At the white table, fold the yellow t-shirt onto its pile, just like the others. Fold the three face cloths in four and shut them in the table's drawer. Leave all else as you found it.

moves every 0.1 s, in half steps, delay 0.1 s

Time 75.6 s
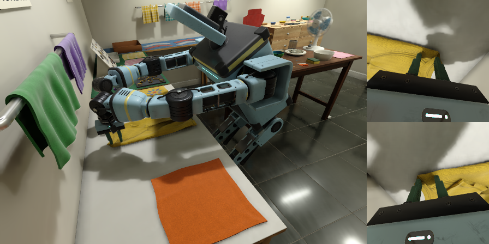C535 R403641449504599488594500534033e451584514 L414640416496599511406500466033e492584399

hold
hold
hold
R500502500 L500502500
R500504500 L500504500
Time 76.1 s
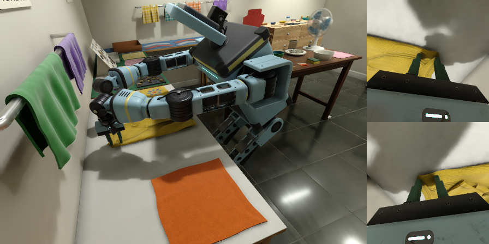C535 R402642449504599488594501534033e451584514 L414641416496599511406500466033e492584399

R500506498 L500506502
R500506498
R500508500 L500504500
R500508500 L498506500
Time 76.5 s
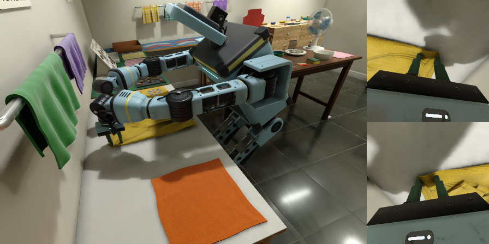C535 R403643449504599488594501534033e451585514 L414642416496599511406500466033e492585400

hold
R500508500
L500506500
hold
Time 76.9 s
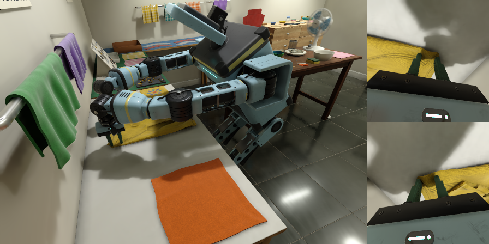C535 R403643449504599488594501534033e451585513 L414642416496599511406500466033e492585400

R500508500500500500495 L500506500500500500496
R502508500
R502508500500500500497 L502506500500500500496
R502508500 L502506500
